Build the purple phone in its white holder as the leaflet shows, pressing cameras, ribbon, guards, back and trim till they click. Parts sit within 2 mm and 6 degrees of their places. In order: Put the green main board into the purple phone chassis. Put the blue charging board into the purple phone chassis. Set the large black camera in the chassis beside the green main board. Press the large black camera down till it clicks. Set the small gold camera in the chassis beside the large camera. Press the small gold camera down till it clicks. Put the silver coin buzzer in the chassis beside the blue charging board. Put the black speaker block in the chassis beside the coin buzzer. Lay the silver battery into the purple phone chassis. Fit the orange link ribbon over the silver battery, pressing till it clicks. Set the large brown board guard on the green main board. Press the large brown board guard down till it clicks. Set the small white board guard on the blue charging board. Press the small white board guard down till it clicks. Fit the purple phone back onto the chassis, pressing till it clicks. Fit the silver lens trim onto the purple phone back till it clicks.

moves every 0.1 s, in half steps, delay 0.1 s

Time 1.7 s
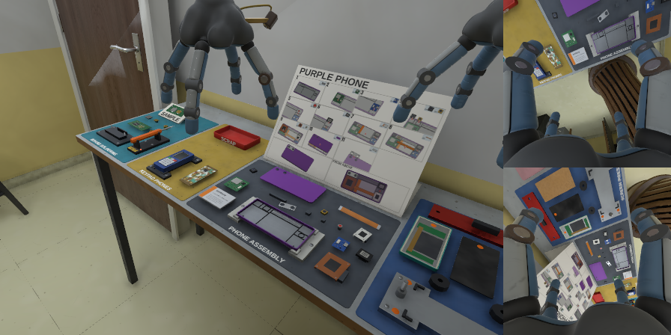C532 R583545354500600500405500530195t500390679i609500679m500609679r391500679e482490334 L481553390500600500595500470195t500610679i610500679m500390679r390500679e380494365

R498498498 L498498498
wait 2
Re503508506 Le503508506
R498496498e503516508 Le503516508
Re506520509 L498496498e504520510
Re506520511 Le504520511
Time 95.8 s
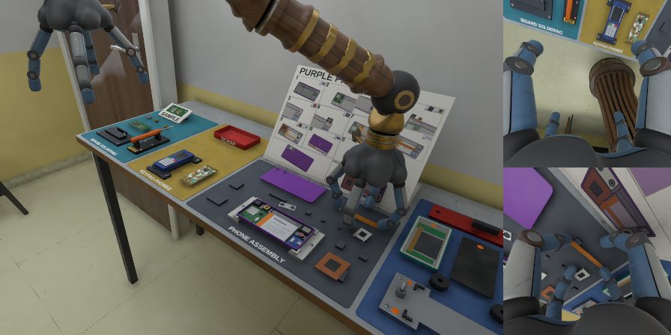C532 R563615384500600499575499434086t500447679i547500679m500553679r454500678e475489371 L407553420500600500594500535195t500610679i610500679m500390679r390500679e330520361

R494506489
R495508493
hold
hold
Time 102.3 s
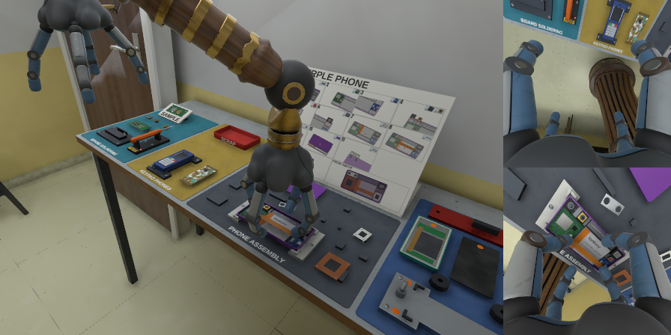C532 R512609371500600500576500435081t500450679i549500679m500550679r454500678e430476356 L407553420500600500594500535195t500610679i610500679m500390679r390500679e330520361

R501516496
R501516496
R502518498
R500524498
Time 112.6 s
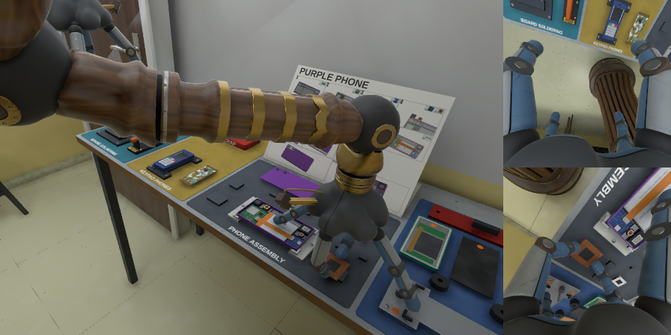C532 R539614348502600501570498571038t500469679i640500663m500526679r358500660e440520319 L407553420500600500594500535195t500610679i610500679m500390679r390500679e330520361

Rm500497499r502500502
R502498498r502500501
Rt500501500i502500498r501500501
hold
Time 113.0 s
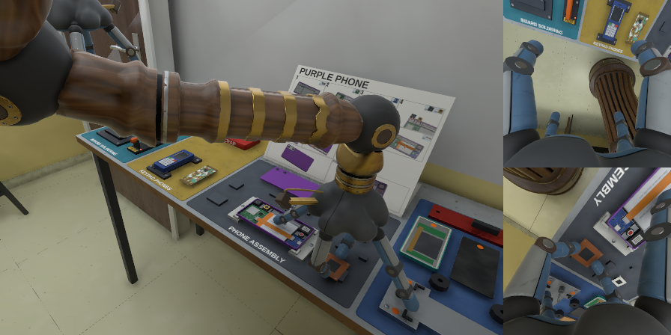C532 R539614348502600501570498571037t500469678i640500663m500526678r360500663e440520319 L407553420500600500594500535195t500610679i610500679m500390679r390500679e330520361

Rr501500500
Rr499500499
Rt500501500r499500499
Rr501500500
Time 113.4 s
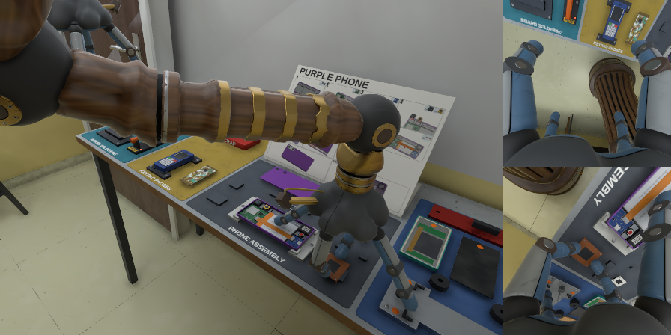C532 R539614348502600501570498571035t500470678i637500665m500525678r360500663e440520319 L407553420500600500594500535195t500610679i610500679m500390679r390500679e330520361

R500498498
R500488498r501500501
R496478501
R484470513m500499500
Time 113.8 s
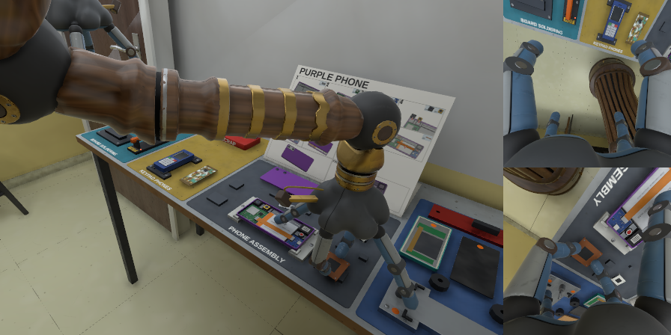C532 R539612348502600501570498571034t500471678i637500665m500524678r361500663e440520319 L407553420500600500594500535195t500610679i610500679m500390679r390500679e330520361

R467468530
R446476550498496502500
R428486565498494502500
R423494570t500501500
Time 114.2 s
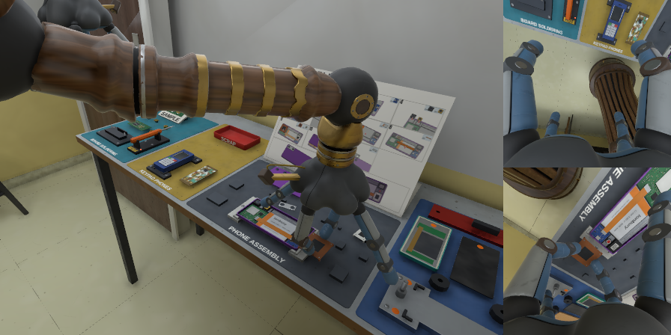C532 R529607357501600501569499572034t500471678i637500665m500524678r361500664e434515320 L407553420500600500594500535195t500610679i610500679m500390679r390500679e330520361

R423498570500496500500
R423500572500494502500m500499500
R425500570500494502500
R432502563
